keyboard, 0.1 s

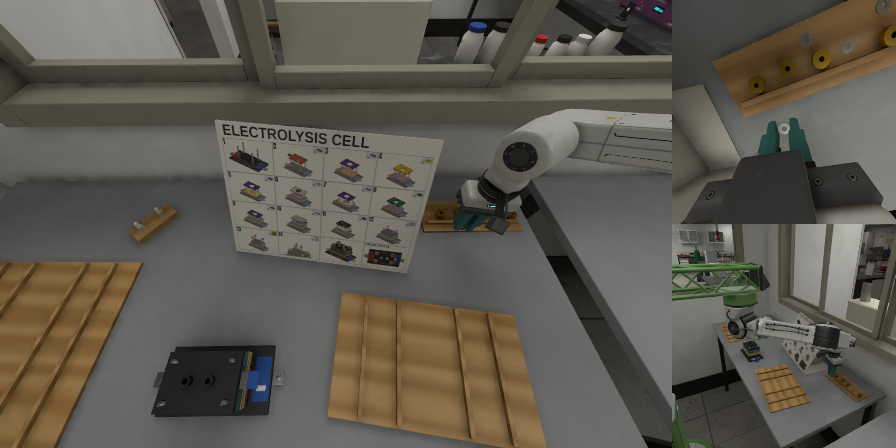R 301 460 282, 0 100 1, 99 0 -16, 17. Base. Camera 528, 0 85 52, 100 0 0

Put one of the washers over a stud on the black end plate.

> a5 r4 s21 x4
